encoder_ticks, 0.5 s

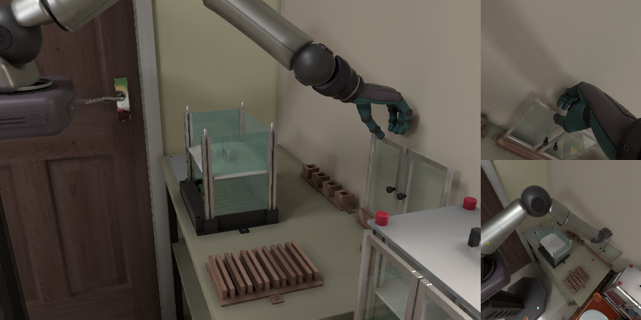R joints 13 65 -21 64 -69 -30 72, 785 -223 252, 37 0 -93, 93 0 37, 15, tips 16 38 124, 21 68 125, 4 68 124, -12 69 122, -27 73 110. Torso joints 838. Base. Camera 245 -941 506, 27 90 -35, 96 -29 -1
2193,2783,1808,2780,1258,1701,2873,15,16,38,124,21,68,125,4,68,124,-12,69,122,-27,73,110,838,0,0,2048

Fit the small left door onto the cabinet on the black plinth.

2193,2782,1808,2781,1258,1701,2872,19,17,43,123,21,77,126,4,76,125,-13,77,122,-25,80,110,838,0,0,2048
